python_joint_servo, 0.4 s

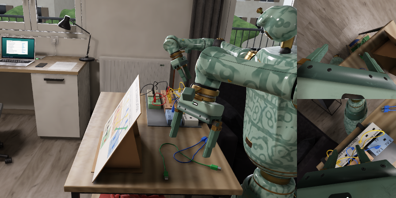R joints 126 80 -113 96 -118 147 -4, 355 -430 187, -46 30 -84, 55 84 0, 56. L joints 137 59 -116 109 -120 107 -134, 503 344 237, 20 16 -97, 57 -82 -1, 110. Torso joints 269. Base. Camera 662 932 582, -7 -93 -36, -100 5 6
right.servo_j([2.192, 1.388, -1.970, 1.683, -2.062, 2.564, -0.078])
right.gripper.move(0.056)
left.servo_j([2.398, 1.034, -2.027, 1.896, -2.091, 1.876, -2.339])
left.gripper.move(0.110)
torso.move(0.269)
base.move(0.000, 0.000, 0.000)

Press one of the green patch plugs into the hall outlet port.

right.servo_j([2.166, 1.220, -1.936, 1.825, -1.941, 2.419, 0.005])
left.servo_j([2.401, 1.035, -2.026, 1.895, -2.090, 1.877, -2.341])
